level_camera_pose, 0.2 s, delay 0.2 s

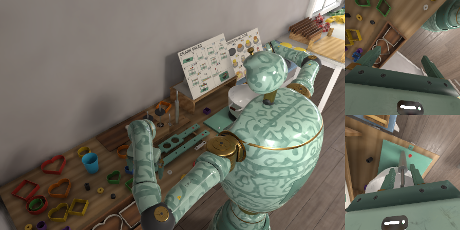R 580 928 1454, -1 100 0, 97 1 -24, 40. L -101 825 641, 0 100 -1, 95 0 -31, 110. Base. Camera 1943, 0 65 76, 100 0 0
R645732613499600500597501476040 L475706410500600499595500469110 B500500500

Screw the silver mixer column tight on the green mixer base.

R645732614499600500581501559040
